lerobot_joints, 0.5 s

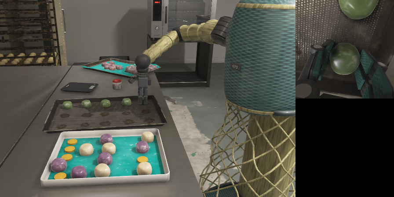R joints 125 102 34 132 71 79 -122, 417 -490 28, 0 0 -100, -37 -93 0, 53. Torso joints 689. Base. Camera 1046 842 614, -41 -83 -37, -90 44 1
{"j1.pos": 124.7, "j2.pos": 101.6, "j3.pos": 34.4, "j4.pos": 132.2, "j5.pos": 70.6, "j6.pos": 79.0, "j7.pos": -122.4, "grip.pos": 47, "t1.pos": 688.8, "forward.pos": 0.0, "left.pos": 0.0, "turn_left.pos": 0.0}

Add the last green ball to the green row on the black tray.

{"j1.pos": 124.8, "j2.pos": 101.6, "j3.pos": 34.5, "j4.pos": 132.3, "j5.pos": 70.6, "j6.pos": 79.0, "j7.pos": -122.4, "grip.pos": 57, "t1.pos": 688.8, "forward.pos": 0.2, "left.pos": 0.0, "turn_left.pos": 0.0}
